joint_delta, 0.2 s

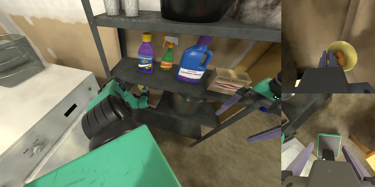R joints 120 11 -96 74 -61 98 -117, 388 47 443, 0 0 -100, 0 -100 0, 80. L joints 27 67 -93 67 -25 -68 72, 415 610 112, 53 83 -17, -2 -19 -98, 4. Torso joints 667. Camera 89 72 707, 31 59 -75, 89 -46 0

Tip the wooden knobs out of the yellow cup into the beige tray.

L495464488441485474470496
